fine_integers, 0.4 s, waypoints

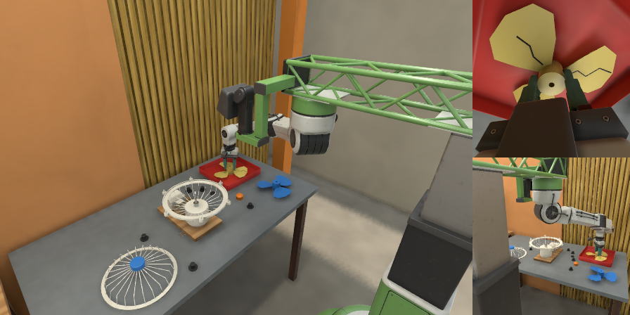R 931 -194 46, 0 0 -100, -79 -62 0, 43. Base. Camera -92 765 873, 62 -62 -48, -71 -71 -1
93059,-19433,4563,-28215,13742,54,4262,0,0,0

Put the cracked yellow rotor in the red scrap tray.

93047,-19477,4467,-28220,13748,50,6040,8,-4,-2
